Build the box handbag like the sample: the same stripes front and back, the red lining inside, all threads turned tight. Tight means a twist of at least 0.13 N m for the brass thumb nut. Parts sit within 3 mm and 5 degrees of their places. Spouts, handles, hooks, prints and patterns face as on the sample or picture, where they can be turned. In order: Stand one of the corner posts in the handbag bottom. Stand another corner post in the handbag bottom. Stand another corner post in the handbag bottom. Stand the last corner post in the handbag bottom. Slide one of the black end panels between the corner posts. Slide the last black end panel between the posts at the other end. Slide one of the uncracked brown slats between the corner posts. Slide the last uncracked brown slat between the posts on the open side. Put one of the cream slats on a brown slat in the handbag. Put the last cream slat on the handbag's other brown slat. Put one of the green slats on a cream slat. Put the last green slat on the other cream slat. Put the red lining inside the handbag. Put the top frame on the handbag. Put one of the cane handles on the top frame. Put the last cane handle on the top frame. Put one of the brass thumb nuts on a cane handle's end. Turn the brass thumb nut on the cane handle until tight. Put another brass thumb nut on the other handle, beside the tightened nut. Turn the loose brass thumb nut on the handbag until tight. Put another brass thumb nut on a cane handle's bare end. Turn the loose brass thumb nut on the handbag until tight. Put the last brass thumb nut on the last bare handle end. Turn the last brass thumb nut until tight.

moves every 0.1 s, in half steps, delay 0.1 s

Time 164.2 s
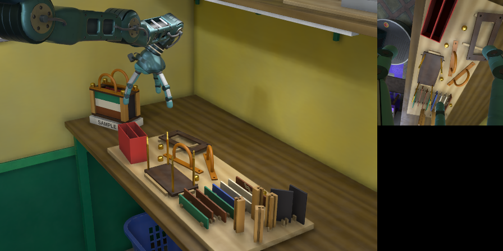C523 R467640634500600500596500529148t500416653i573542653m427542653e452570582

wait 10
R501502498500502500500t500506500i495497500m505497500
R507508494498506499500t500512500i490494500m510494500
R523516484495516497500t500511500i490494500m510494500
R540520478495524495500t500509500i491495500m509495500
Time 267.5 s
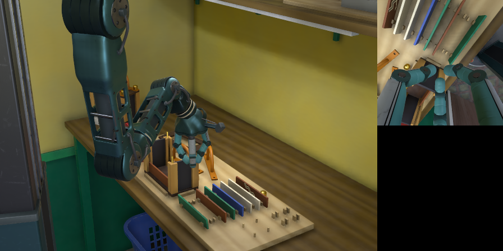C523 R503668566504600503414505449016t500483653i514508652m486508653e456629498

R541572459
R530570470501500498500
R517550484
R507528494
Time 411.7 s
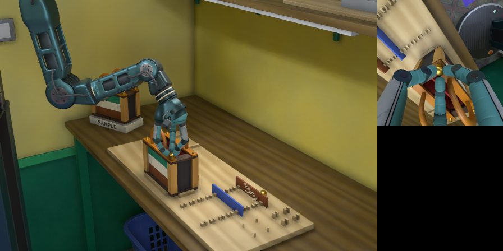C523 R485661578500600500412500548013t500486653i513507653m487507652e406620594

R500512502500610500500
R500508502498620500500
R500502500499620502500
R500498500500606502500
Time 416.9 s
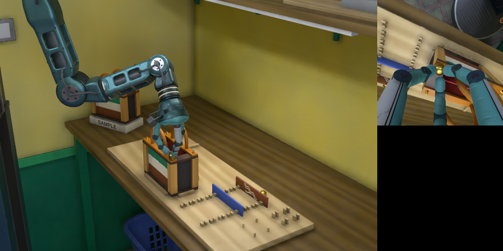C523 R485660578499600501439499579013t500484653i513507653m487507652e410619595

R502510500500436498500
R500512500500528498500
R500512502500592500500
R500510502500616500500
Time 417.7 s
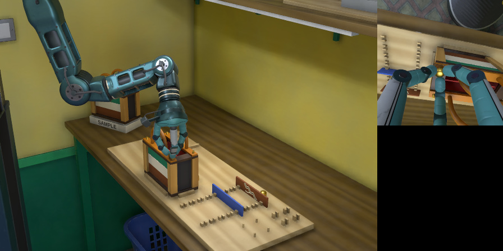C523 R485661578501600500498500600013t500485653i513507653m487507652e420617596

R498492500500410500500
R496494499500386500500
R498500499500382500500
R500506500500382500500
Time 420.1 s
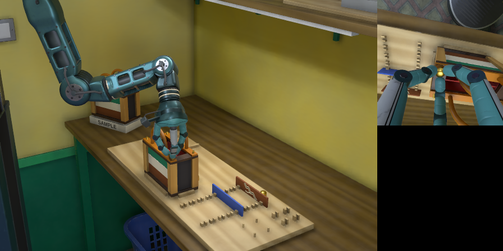C523 R485661578501600501498499600013t500485653i513508653m487507652e420617596

R499492502500408502500
R496494501500386500500
R496500499500384500500t500500501
R500506498500382498500
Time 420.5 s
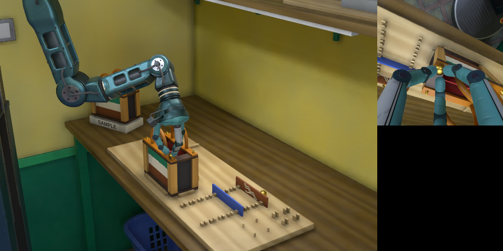C523 R485660579499600500439499579013t500485652i513507653m487507652e409619595

R503510497500434498500
R501514498500528498500
R500514502500594500500
R499510502500616502500
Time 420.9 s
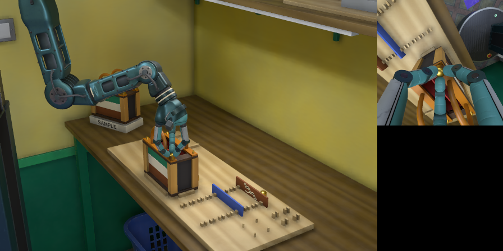C523 R485661578501600500425500566012t500486652i513507653m487508652e409619595

R499508502500620502500t500498500
R500502500499622502500
R500496500499570502500
R500492500499478502500t500499501
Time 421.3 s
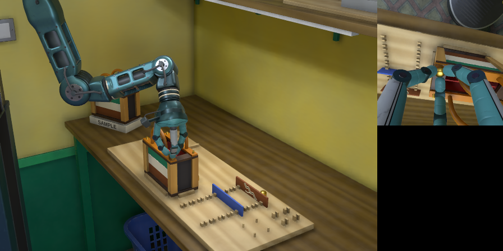C523 R485661578501600500498500600013t500485652i513508653m487507652e420617596

R498492500500410500500t500500501
R496494499500386500500
R496500499500382500500t500501500
R500504500500382500500
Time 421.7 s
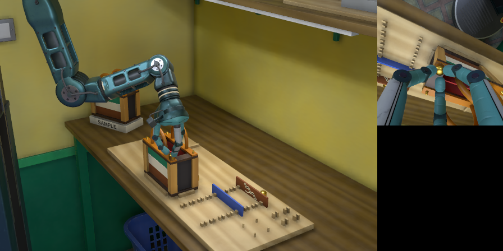C523 R485660578499600501439499579013t500485653i513507653m487507652e409619595

R504504499500410498500
R504502499500456498500
R500502500500488498500
hold
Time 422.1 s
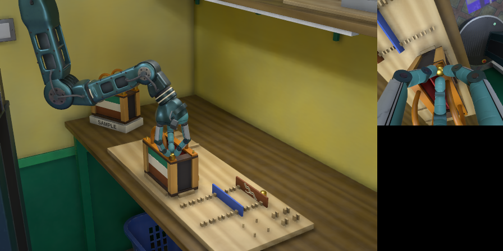C523 R485661578500600500407500538013t500485653i513507653m487507652e405620594

hold
R498508500500548502500
R498514500500596502500
R500512500500618500500
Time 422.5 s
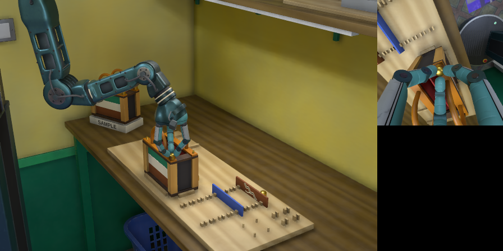C523 R485661578500600500418500558013t500485653i513507652m487507652e408619595

R500508500500620500500
R498504500499620502500
R500498500499604502500
R500494500499522502500
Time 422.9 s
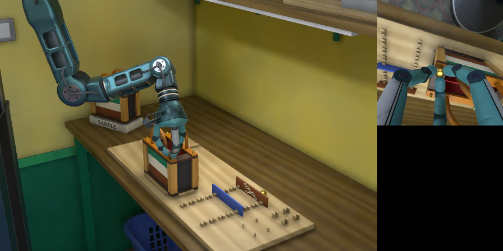C523 R485661578501600500491500600013t500485653i513507652m487508653e420617596

R498492500500434502500
R496494501500392502500
R498496499500382500500t500501499
R498504499500382500500
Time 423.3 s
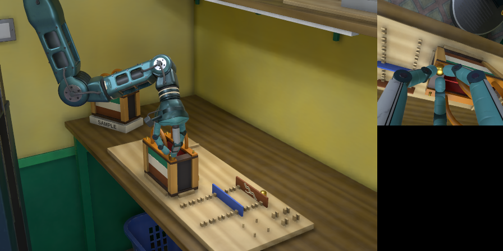C523 R485660578499600500448500585013t500485653i513507653m487507653e411619595

R501508498500400498500
R502512500500480498500
R500514500500566500500t500499501
R499512502500610502500
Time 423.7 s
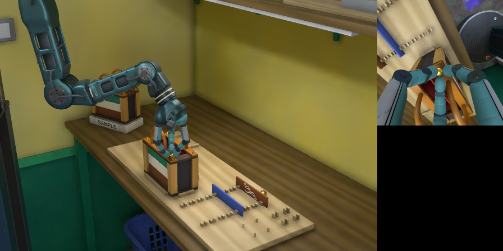C523 R485661578500600500419500558012t500487651i513507653m487507652e408619595

R500510502500620500500t500498502
R500506500500622500500
R500500500500606502500
R500494500499524502500
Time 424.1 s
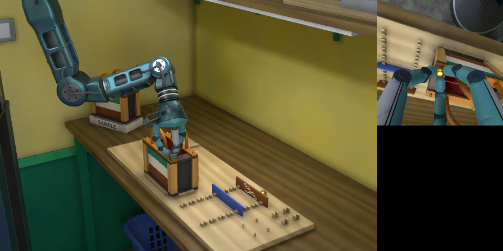C523 R485661578501600501490500599013t500486652i513507653m487508652e419617596

R500492500499436502500t500499501
R498494500499394502500
R496498499500384500500
R498504499500382500500t500501499
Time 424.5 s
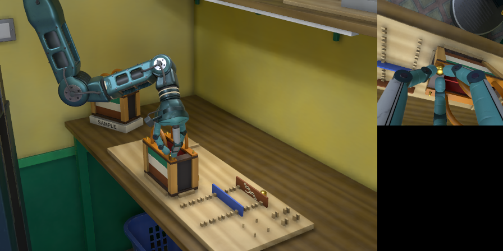C523 R485660579499600500448499585013t500484654i513507653m487507652e411619595

R501508498500398498500
R502512500500480498500
R500514502500566500500
R499512502500610500500
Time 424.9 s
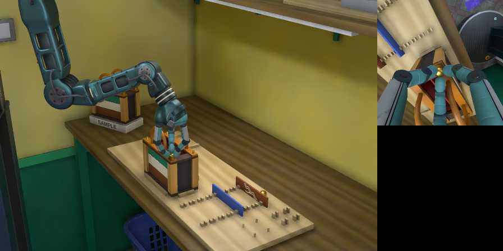C523 R485662578500600500419500558013t500486652i513507653m487508652e408619595

R499508502500620500500
R500504500500622502500
R500498500499606502500
R500494500499526502500
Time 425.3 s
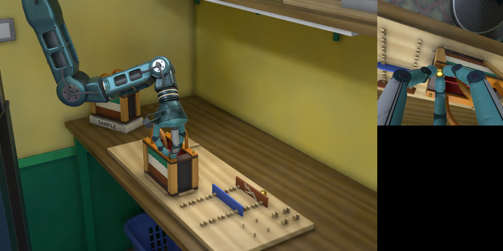C523 R485662578501600501490499599013t500485652i513507652m487508652e419617596

R500492500499436502500
R498494500500392500500
R498496499500384500500
R498502499500384500500
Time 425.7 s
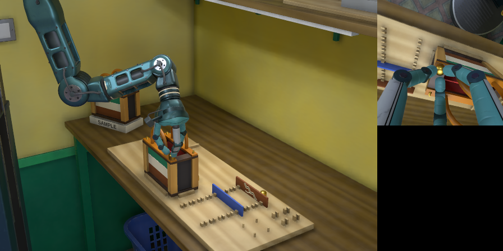C523 R485661578500600501448499585013t500485653i513507653m487507652e411619595

R500508498500398498500
R502512500500478498500
R500514502500566500500
R499512502500610500500
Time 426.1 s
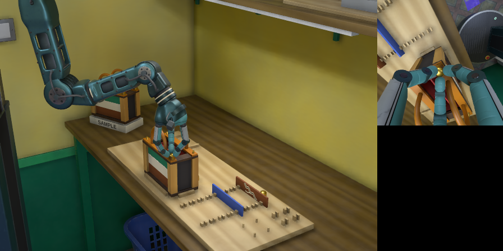C523 R485661578500600500419500558012t500487652i513507653m487507652e408619595

R500510502499620502500t500498501
R500506500499622502500
R500500500499606502500
R500496500499524502500
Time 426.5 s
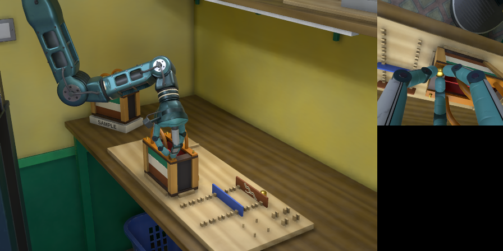C523 R485661578501600500490500599013t500486652i513507653m487507652e419617596

R500492500500438502500
R498494500500394500500t500499501
R498496499500384500500
R498504499500382500500
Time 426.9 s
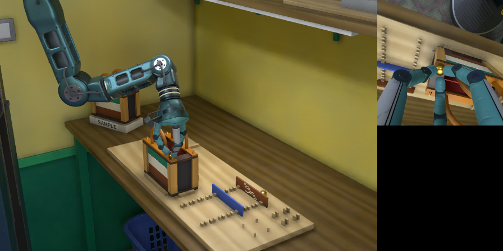C523 R485661578499600501448499585013t500484653i513507653m487507652e411619595

R500508498500398498500t500501499
R502512500500478498500
R500514502500566500500
R499512502500610500500
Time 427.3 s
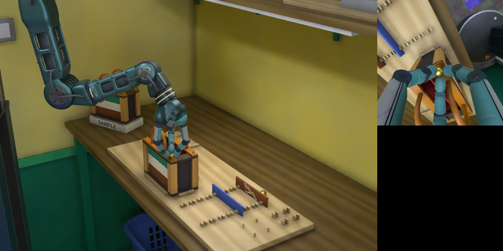C523 R485662578500600500419500558013t500485652i513507653m487508652e408619595

R500508502498620500500
R500504500499622502500
R500498500499606502500
R500494500499524502500t500501501
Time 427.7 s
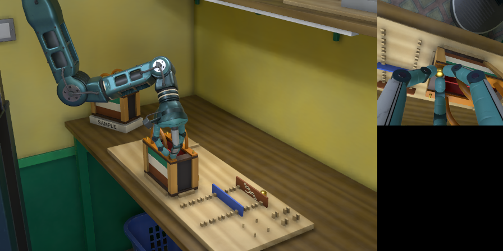C523 R485662578501600500490500599013t500485652i513507652m487508652e419617596

R500492500499436502500
R498492500500392500500
R498496499500384500500
R498504499500384500500
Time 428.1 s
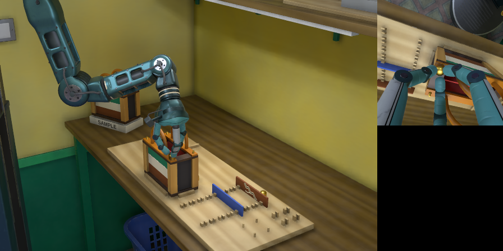C523 R485660578500600500448499585013t500486653i513507653m487507652e411619595

R501510498500398498500t500500499
R502512500500480498500
R500514502500566500500
R499512502500610502500t500498501
